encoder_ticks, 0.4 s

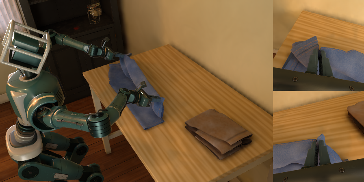R joints 112 59 -120 116 -150 51 85, 588 -262 901, 88 0 -47, 1 -100 2, 6. L joints 112 57 -119 110 -147 47 84, 615 268 911, 88 -1 -47, -1 -100 1, 6. Torso joints 242. Base. Camera 50 -1351 1834, 30 76 -58, 90 -43 -10
3322,2717,681,3369,342,2629,3017,6,3321,2694,692,3298,379,2584,2999,6,242,0,0,2048

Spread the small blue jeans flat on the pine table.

3304,2743,682,3413,305,2651,3036,7,3309,2724,694,3343,342,2599,3011,7,242,0,0,2048
